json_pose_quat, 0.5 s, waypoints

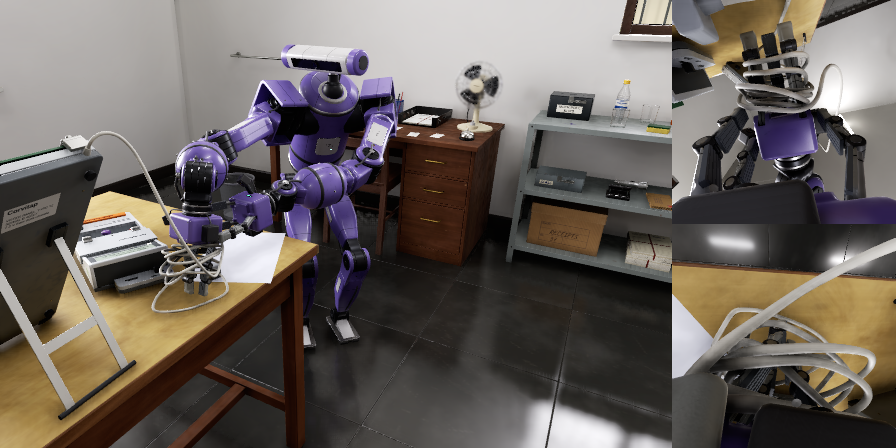R 797 -514 799, 20 -16 -97, 55 -80 24, 6. L 754 -468 909, 58 -81 -7, 81 58 7, 96. Camera 1815 -474 1376, -88 26 -40, 28 96 1
{"right": {"position": [0.797, -0.514, 0.799], "rotation": [0.106, 0.945, 0.299, 0.074], "gripper": 0.006}, "left": {"position": [0.754, -0.468, 0.909], "rotation": [0.618, 0.356, 0.639, -0.289], "gripper": 0.096}}

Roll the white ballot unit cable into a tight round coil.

{"right": {"position": [0.798, -0.514, 0.800], "rotation": [0.105, 0.945, 0.300, 0.074], "gripper": 0.008}, "left": {"position": [0.753, -0.477, 0.902], "rotation": [0.631, 0.352, 0.626, -0.293]}}
